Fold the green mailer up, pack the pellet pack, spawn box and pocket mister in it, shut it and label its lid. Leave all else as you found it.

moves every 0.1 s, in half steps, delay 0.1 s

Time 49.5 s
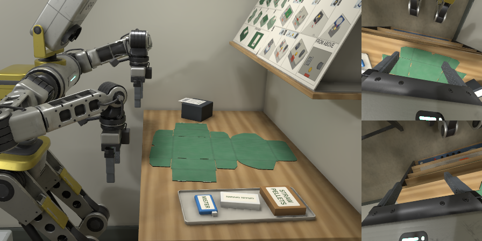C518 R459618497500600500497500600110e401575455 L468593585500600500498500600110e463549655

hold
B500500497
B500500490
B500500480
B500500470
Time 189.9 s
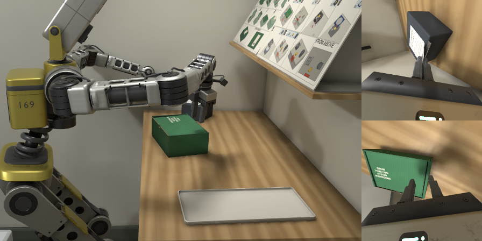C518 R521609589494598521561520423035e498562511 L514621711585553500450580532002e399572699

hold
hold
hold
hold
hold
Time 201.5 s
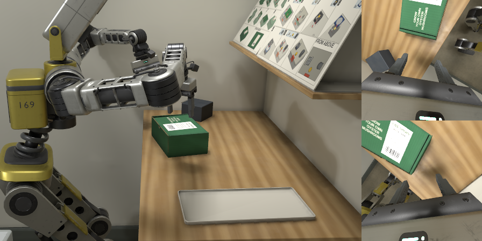C518 R506597568511598519589499455070e491556490 L477596650530595492408526470070e401551695

R507486467503486497500
L500498500
R502502501500500500500
hold
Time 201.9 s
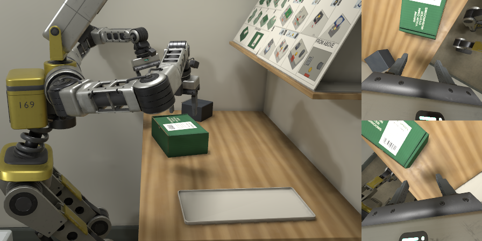C518 R507595563511597522593498463070e487557481 L477595651528596491408524470070e402550695

hold
R500500500
hold
hold
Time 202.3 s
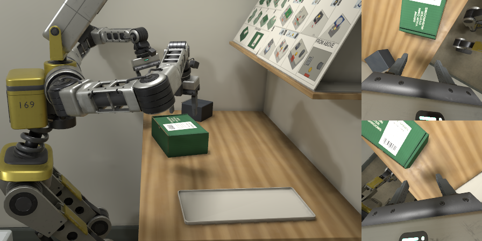C518 R508595563511597522593498463070e487558481 L477595651528596491408524470070e402550695

hold
hold
hold
hold
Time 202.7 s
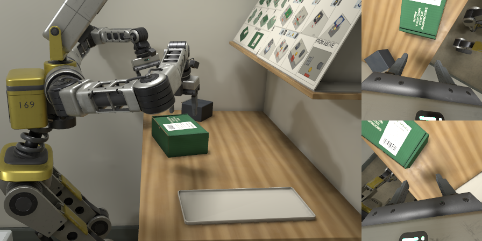C518 R508595563511597522593498463070e487558481 L477595651528596491408524470070e402550695

done
